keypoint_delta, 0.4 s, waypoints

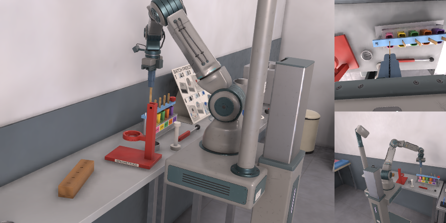R -39 457 1862, 1 100 2, 44 -2 90, 1. Base. Camera 701, 2 30 95, 100 -7 0

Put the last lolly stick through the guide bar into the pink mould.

R500541499502500505498500497
